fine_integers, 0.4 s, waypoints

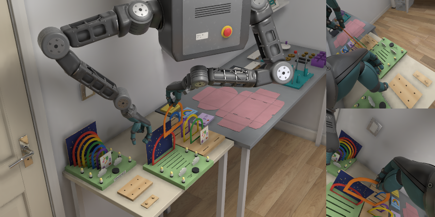R 91 89 309, 19 2 -98, 86 49 17, 0, tips 15 41 124, 24 53 126, 7 54 125, -10 43 56. L -4 286 222, -13 22 -97, -20 95 24, 40, tips 15 -19 124, 24 -74 125, 6 -74 125, -10 -40 66. Base. Camera -1431 738 1244, 80 -32 -50, -38 -92 -3
9084,8863,30865,15071,25746,1627,0,1504,4100,12436,2427,5300,12575,697,5410,12469,-987,4295,5560,-355,28581,22194,3331,-29974,-3497,3983,1539,-1922,12406,2377,-7380,12492,591,-7431,12513,-1008,-4030,6607,0,0,0

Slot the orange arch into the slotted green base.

7518,12906,22013,14959,25594,1536,0,1905,6301,11536,2105,4183,12114,585,4528,12047,-985,4299,5553,-337,28534,22174,3330,-29978,-3472,3988,1530,-1882,12404,2426,-7426,12495,587,-7494,12518,-1010,-4029,6616,6,-2,1
